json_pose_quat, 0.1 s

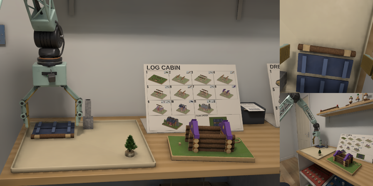R 673 -187 879, -1 -1 -100, 2 100 -1, 171. Base. Camera -664 -278 1355, 95 -17 -25, -17 -98 3
{"arm": {"position": [0.673, -0.187, 0.879], "rotation": [0.003, -0.010, -1.000, 0.007], "gripper": 0.171}, "base": [0.000, 0.000, 0.000]}

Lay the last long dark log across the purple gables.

{"arm": {"position": [0.674, -0.186, 0.873], "rotation": [0.001, -0.010, -1.000, -0.001]}}
